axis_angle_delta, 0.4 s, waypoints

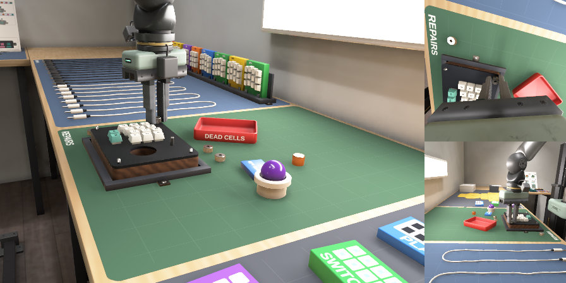R 335 -450 43, 0 0 -100, 33 -94 0, 15. Base. Camera -315 -247 235, 84 -42 -34, -43 -90 3

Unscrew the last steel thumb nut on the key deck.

position: 0.0 0.0 0.1; rotation: 0.00 0.00 1.00 54.8; gripper: 0.0
base: 0.0 0.0 0.0
